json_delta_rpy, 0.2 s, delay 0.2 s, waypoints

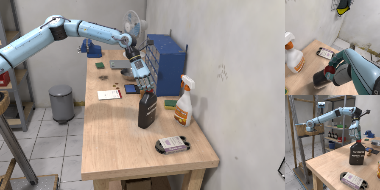R 958 -77 1116, 36 7 -93, 11 -99 -3, 23, tips 18 28 124, 23 64 125, 4 67 126, -12 60 122, -27 62 110. Camera 710 -1073 1649, 19 85 -50, 98 -18 6

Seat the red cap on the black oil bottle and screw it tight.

{"arm": {"position": {"x": 0.0, "y": 3.7, "z": -23.6}, "rotation": {"roll": 0.1, "pitch": 1.5, "yaw": -13.0}, "grip": 0.08, "thumb": {"thumb_x": -1.0, "thumb_y": 17.6, "thumb_z": -5.0}, "index": {"index_x": -2.1, "index_y": -10.6, "index_z": -2.6}, "middle": {"middle_x": 0.2, "middle_y": -8.4, "middle_z": -2.6}, "ring": {"ring_x": 0.0, "ring_y": 0.6, "ring_z": 0.0}, "little": {"little_x": 0.1, "little_y": 0.4, "little_z": 0.0}}}
